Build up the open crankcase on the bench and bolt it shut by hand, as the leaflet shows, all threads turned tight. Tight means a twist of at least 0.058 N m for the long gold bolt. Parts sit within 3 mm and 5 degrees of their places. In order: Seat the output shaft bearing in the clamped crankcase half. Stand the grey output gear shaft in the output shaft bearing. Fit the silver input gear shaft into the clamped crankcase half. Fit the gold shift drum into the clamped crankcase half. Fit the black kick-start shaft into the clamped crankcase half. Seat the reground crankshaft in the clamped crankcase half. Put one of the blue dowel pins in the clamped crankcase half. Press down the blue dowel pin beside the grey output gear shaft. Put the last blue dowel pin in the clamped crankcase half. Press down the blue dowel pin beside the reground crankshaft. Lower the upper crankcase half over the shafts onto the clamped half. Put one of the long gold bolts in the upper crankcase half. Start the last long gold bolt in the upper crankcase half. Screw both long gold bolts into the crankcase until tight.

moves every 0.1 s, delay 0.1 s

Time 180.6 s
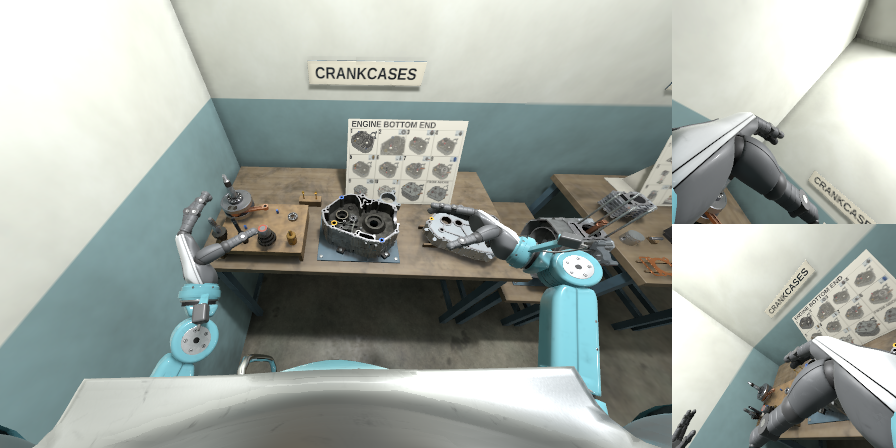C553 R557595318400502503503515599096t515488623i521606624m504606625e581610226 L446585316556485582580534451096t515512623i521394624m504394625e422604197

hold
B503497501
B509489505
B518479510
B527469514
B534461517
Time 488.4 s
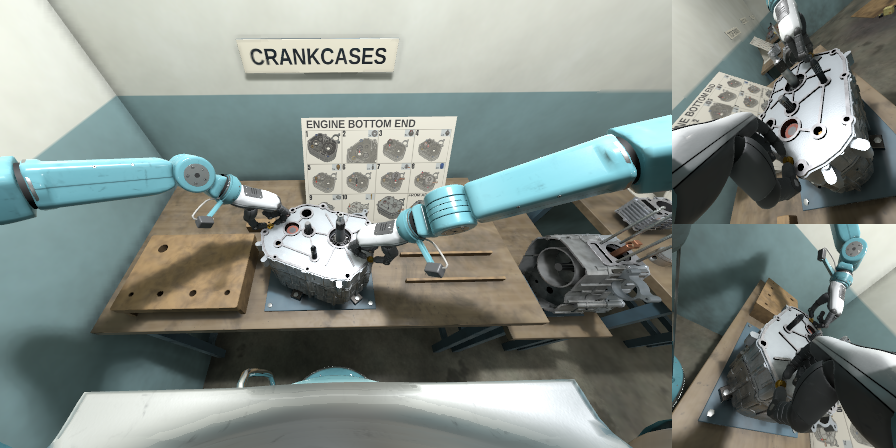C553 R520617309500600500405500531007t518531606i518563608m506543573e599526291 L457617334500600500407500462007t518469607i518437608m506456574e388541281

R500501499499490500500e474475507 L500500500500490500500e501489501
R499500502500490500500e489493504 L500500500500490500500e501492501
R499500502501491500500e515521497 L500500500500490500500e501490501
R500500499500490500500 L500501499500490500500
R501500499500488500500 L500500500500489500500e499496499
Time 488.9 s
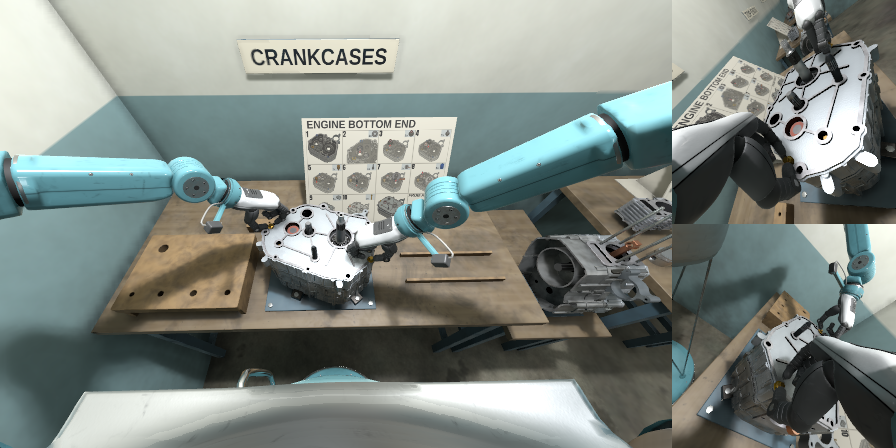C553 R519618310500600500401500514007t518531606i518563608m506543574e594522293 L457618334500600500416500446007t518469607i518437608m506456574e388537281

R500500500500482500500e515535495 L499500500499483500500e496505496
R499500500500476500500e510542496 L498501499499476500500
R500501499500473500500 L500500500500472500500
R500500499500470500500 L499500501500469500500i499500500
R499500499500460500500 L498500500500460500500
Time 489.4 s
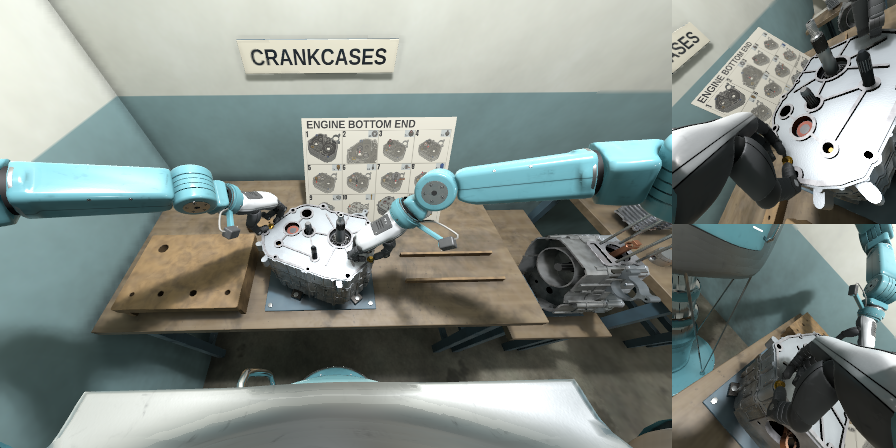C553 R519618309500600500402500479007t518531606i518563608m506543574e601540291 L457618334500600499439499421007t518469607i518437608m506456574e386539280

R500501498500450500500 L498500500501450500500
R500500498500445500500 L500500500501445500500e524518519
R500500498500444500500e454504518 L500500500501444500500
R501500499501443500500 L500500499500444500500
R501500499501447499500e456498512 L500500498500447501500
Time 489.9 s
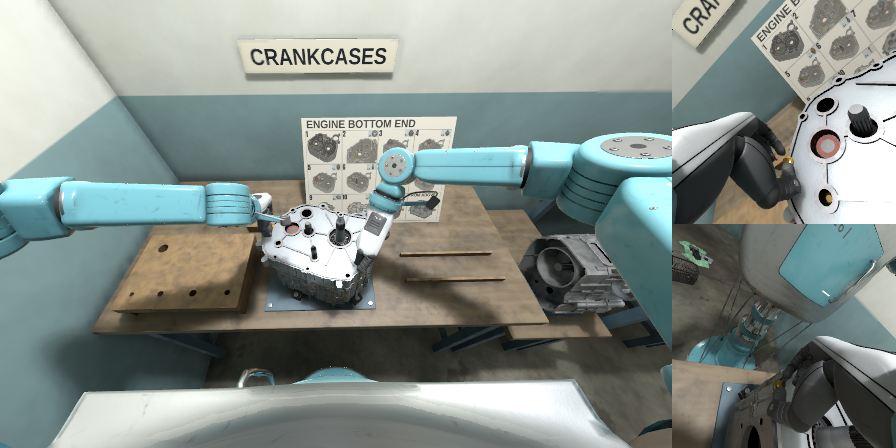C553 R519617308499600499454499411007t518531606i518563608m506543574e584547298 L456617334501600500521500402007t518469607i518437608m506456574e394549285

R501500499501467499500 L500501497500466501500
R501500500500487499500
L500500500
hold
L500500500499500500500
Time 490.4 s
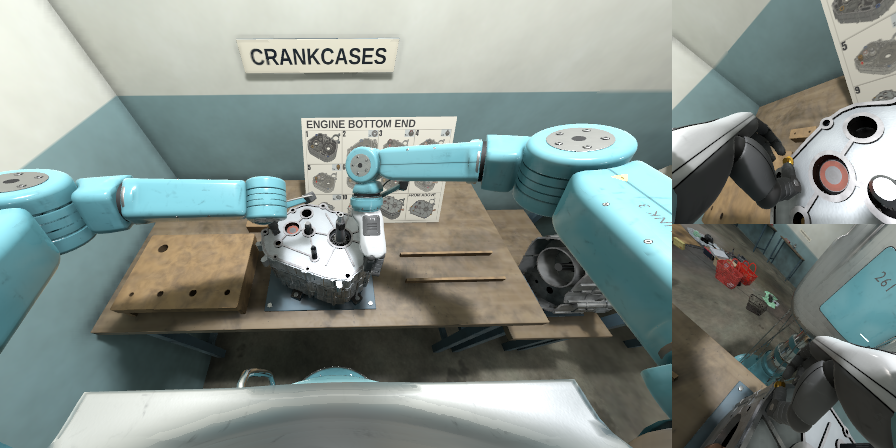C553 R519617308500600499503499400007t518531606i518563608m506543574e572546302 L456617333500600501566501425007t518469607i518437608m506456574e405554291

hold
Rt500505500i501495500 Lt500495500i501505500
hold
Ri501495500 Li501505500
Rt500498500i500495500 Lt500502500i501505500
